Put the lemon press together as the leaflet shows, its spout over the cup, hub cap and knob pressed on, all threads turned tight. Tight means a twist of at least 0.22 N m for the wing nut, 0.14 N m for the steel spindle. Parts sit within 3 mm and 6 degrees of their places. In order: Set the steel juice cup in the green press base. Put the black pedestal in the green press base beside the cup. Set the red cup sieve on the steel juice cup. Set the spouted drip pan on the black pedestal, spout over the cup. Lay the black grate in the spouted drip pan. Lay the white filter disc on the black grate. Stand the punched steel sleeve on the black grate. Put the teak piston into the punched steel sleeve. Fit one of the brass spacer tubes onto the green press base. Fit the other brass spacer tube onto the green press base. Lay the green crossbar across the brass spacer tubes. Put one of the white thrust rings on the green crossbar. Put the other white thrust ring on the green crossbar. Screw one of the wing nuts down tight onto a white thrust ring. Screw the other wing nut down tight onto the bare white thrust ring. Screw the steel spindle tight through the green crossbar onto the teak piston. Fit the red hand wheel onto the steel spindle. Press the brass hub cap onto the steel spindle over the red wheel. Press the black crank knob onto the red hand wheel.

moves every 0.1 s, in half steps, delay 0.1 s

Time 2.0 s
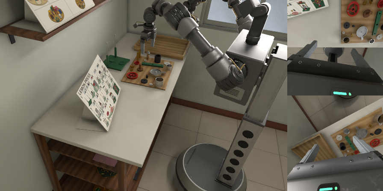C538 R587677669500600500448500415110e648594667 L516667585500600500552500585110e546592528

hold
R506506502
R514516505
R527532512
R541548517
R556564522500498500500
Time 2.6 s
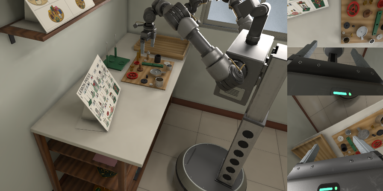C538 R590682670500600500448500415110e650596669 L516667585500600500552500585110e546593528

R566576525
R574582527e561564546
R576584525
R578584524500498500500
R580582522e568566531
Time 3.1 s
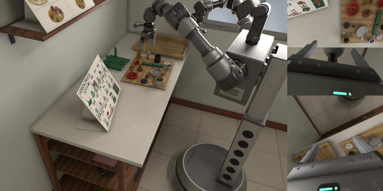C538 R608701676500600500449500414110e664610679 L516667585500600500552500585110e546593528

R582578520e572572527
R584576520
R586574518500498500500e581570514
R589572516e585568508
R593566513e588560500
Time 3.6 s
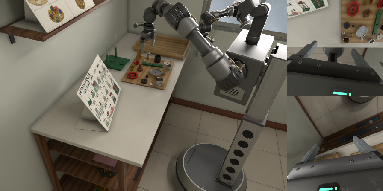C538 R629721682500600500450500413110e682627685 L516667585500600500552500585110e546593528

R597560513e596560491
R603552511500498500500
R607542510500498500460
R609528508500498500460
R613520506500500500460
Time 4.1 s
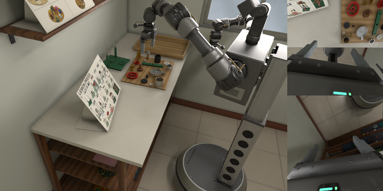C538 R654735685500600500451499413105e707642682 L516667585500600500552500585110e546593528

R612512502500500500464e608538444 Le500498500
R614508498e606522438
R618502494502498498500e598500435
R613500488e591484431
R615498480e583466428 Le500500500
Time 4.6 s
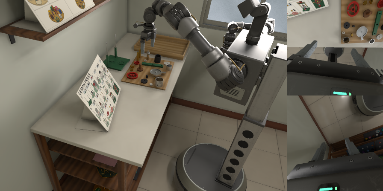C538 R683737684500600500452500412062e735650667 L516667585500600500552500585110e546592528

R612496474e573450427
R610492468500498500500e567450423
R610490462e564462415
R605488454e565472405
R602488447e559474402
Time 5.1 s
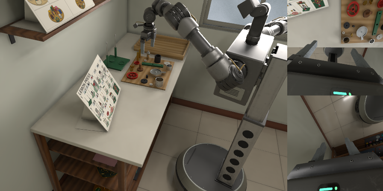C538 R712736677500600500453500412062e754639648 L516667585500600500552500585110e546593528

R598484441500498500500e551476398
R594482435e545474395
R591476429e538472389
R585474424e532470385
R571476431500498500500
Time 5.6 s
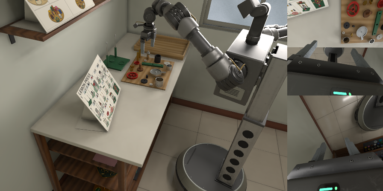C538 R736731661500600500454500411062e767632621 L516667585500600500552500585110e546592528

R554480442
R541484453e489430465
R537486455e466378502
R542480445e442344528
R547474432500500500500e428354535
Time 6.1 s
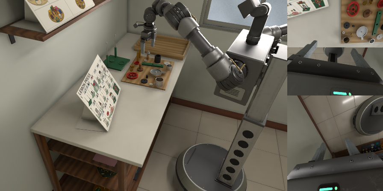C538 R750726645500600500455500411062e764609607 L516667585500600500552500585110e546592528

R545472433e434390533
R536476445e452430524
R525484462e471460514
R516492477500498500500e484480507
R507496489e492492503
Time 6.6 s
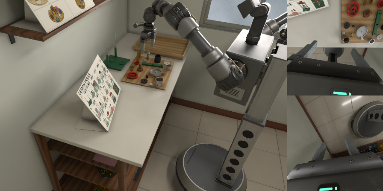C538 R758721633500600500455500411062e753592613 L516667585500600500552500585110e546592528

R502498496e498496502
hold
hold
hold
B500500501
B501500506
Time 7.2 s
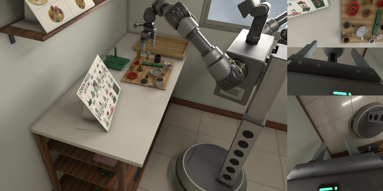C538 R758721632500600500456500410062e753591613 L516667585500600500552500585110e546592528

B503500515
B505500524
R496498500 L496502498 B507500532
B509500540
L498500496 B510500548
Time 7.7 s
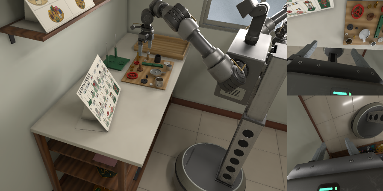C538 R750721640500600500461500408062e745591620 L511667576500600500547500588110e544592521

R498500500 B511501554
B513501561
B515501565
R498498500 B516501570
L498502498 B516501575
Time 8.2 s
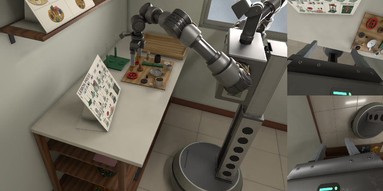C538 R713721661500600500484500401062e710591643 L496667543500600500524500597110e542592495

B517501579
R500498498 B517501581
B518501582
R498500498 B518501582
B518501583
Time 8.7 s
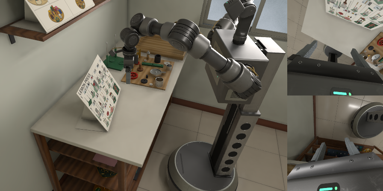C538 R662721675500600500514500401062e663591657 L491667497500600500494500600110e549592464

B517501581
B517501579
B516501577
B515501571
B515501568
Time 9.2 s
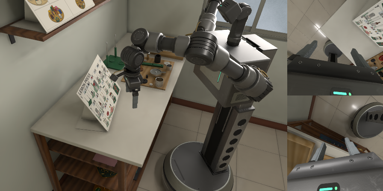C538 R615721674500600500540500408062e626591658 L497667457500600500468500595110e560592444

R502500500 B513501560
B512501555
L502498502 B511501548
R502500502 B509501540
R502500502 B507501532
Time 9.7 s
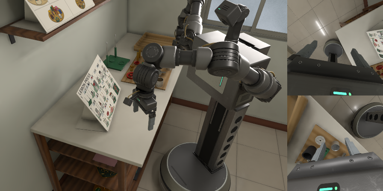C538 R577721664500600500560500420062e591591650 L511667426500600500448500585110e575592427

L500500502 B505501524
B504500516
R504500502 L498498504
L498498502
hold
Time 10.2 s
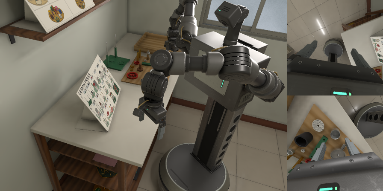C538 R564721658500600500566500425062e580591646 L516667416500600500441500581110e581592422

hold
hold
hold
R500502500 L500504500
R500514500e500514500 L500514500e500514500
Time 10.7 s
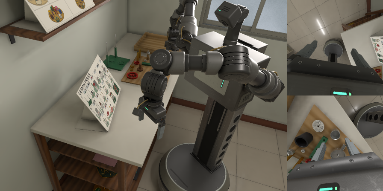C538 R565721658500600500566500425062e580591646 L516667416500600500441500581110e581592422

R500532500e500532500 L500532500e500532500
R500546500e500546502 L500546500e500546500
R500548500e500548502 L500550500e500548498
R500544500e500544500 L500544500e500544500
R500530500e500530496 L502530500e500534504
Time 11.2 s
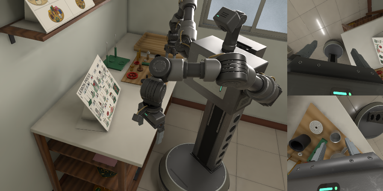C538 R565729659500600500566500425062e580599647 L516676416500600500441500581110e580600422

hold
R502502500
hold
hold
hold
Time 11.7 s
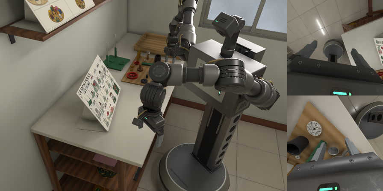C538 R565733658500600500566500425062e580603646 L516679416500600500441500581110e581604422

R498500498500510500500e482496499
R496500498500522500500e466494498
R494500496500532500500e458492497
R492502497500536500500e458494497
R494502496500536500500e456496497
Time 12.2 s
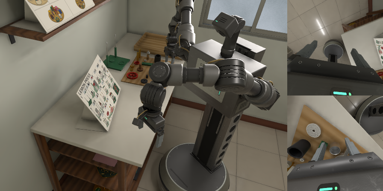C538 R564733658500600500553500415062e575602646 L516679416500600500441500581110e581604422

R494502496500538500500e458498497
R494502496500538500500
R494504496500536500500
R494510496500534502500
R494520496500532502500
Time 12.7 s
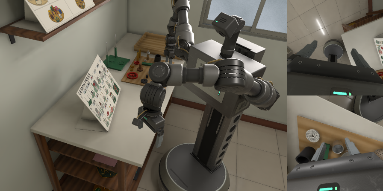C538 R562734657500600500520500402062e567603646 L516679416500600500441500581110e581605422

R496534498500520500500
R498542500
R500536500 L498500500
R500522500500500500500
R502508500
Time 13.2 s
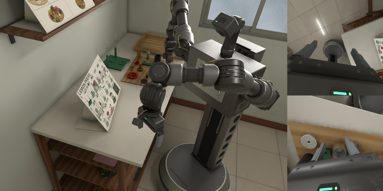C538 R561742657500600500511500401062e566609650 L516679416500600500441500581110e581605422

L502500498
hold
hold
hold
R500482500
R498462498
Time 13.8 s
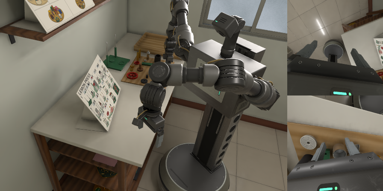C538 R561743657500600500511500401062e566610651 L516679416500600500441500581110e580605422

R485454493
R471458488
R465472488
R467486490
R477496494
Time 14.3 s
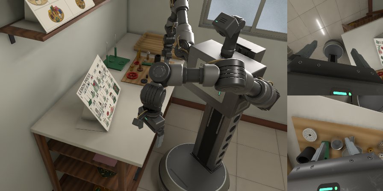C538 R556733655500600500511500401062e563601644 L516679416500600500441500581110e581605422

R488498497
R494498498
R498498498
hold
hold
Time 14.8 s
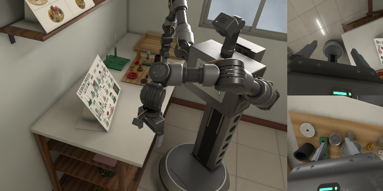C538 R553733654500600500511500401062e562601644 L516679416500600500441500581110e580605422

hold
R500518500
R500538498
R498546498
R498540500
R500528500
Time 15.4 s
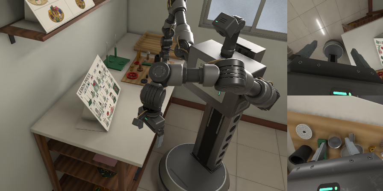C538 R553739654500600500511500401062e560606648 L516679416500600500441500581110e581605422

R502516500
hold
hold
hold
R500500498500500500460
R500500498500500500460
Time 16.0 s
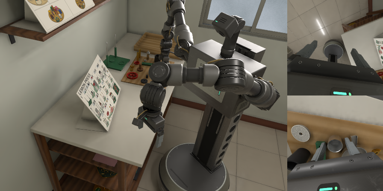C538 R553743654500600500511500401062e559610650 L516679416500600500441500581110e580605422

R500500500500500500460
hold
R500500500500500500460
R500500500500500500490
R500498500500500500490
R498486500500500500490
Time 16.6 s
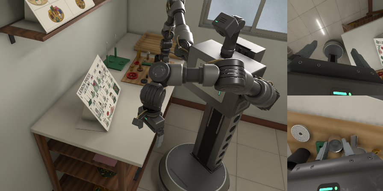C538 R553743654500600500511500401043e559610650 L516679416500600500441500581110e580605422

R496472500
R484458503
R470450506
R451446510
R431446513
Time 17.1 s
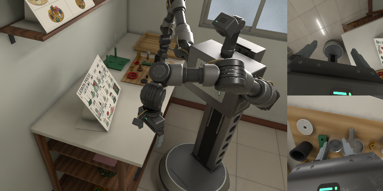C538 R549734655500600500511500401043e559604646 L516679416500600500441500581110e580605422

R413454518
R401462521
R397472519
R393476520
R393478522500498500500
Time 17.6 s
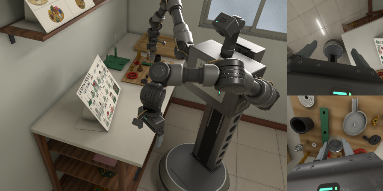C538 R525724660501600500511500401043e549598639 L516679416500600500441500581110e581605422

R393480522
R393484522500498502500
R393488522
R389492522
R391496522
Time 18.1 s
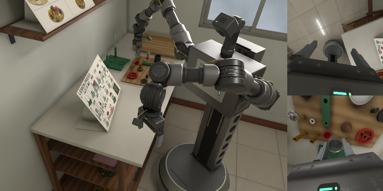C538 R495719666500600500512500401043e534604637 L516679416500600500441500581110e581605422

R395506520
R401514519500498500500
R415524518
R431530515
R451532510
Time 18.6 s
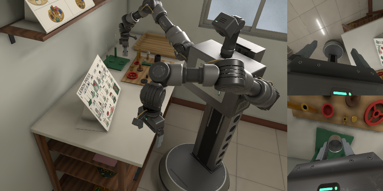C538 R474723670501600499513499401043e521615637 L516679416500600500441500581110e581605422

R468530506
R486522503
R496514500
hold
hold
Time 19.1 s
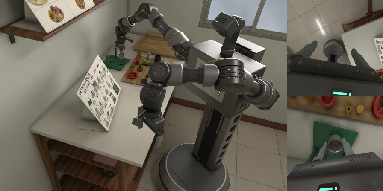C538 R468729672501600500513499401043e515624637 L516679416500600500441500581110e581605422

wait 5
R500500500
R500504500
R500522498
R500542498502500502500e490522503
R500550498
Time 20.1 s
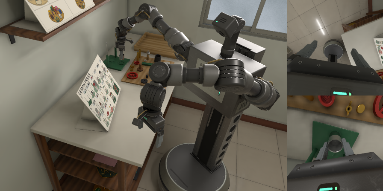C538 R468732671500600500513499401043e515626638 L516679416500600500441500581110e580605422

R500546500
R500530500
R500518500
R500510500
R502508500
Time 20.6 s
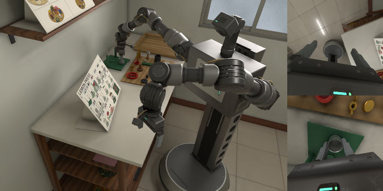C538 R468740671500600500513500401043e513632639 L516679416500600500441500581110e580604422

R500506500
hold
hold
R500500500500500500510
R500500500500500500509
